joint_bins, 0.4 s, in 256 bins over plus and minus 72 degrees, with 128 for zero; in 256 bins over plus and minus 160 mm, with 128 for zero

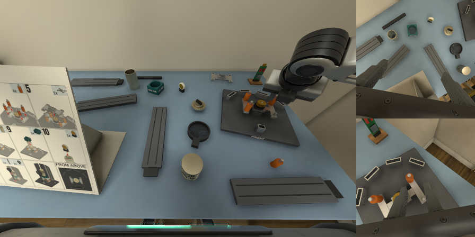R joints 106 66 -102 128 63 -100 94, 421 -338 105, 38 -44 -81, -61 -78 14, 32. L joints 135 38 -98 75 121 -103 -3, 464 197 361, 18 -18 -97, -71 -70 0, 110. Torso joints 294. Base. Head 0 50. Camera 117 0 363, 64 0 -77, 0 -100 0

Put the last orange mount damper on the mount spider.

131 129 130 131 163 120 88 98 128 128 128 128 128 128 128 255 129 128 128 128 128 128
